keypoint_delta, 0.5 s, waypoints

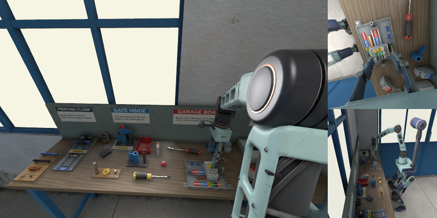R 256 486 432, 1 100 1, 2 -1 100, 56. Base. Camera 1505, 0 46 89, 100 0 0

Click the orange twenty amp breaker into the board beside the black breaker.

R335484587502500497496502497 B500500500
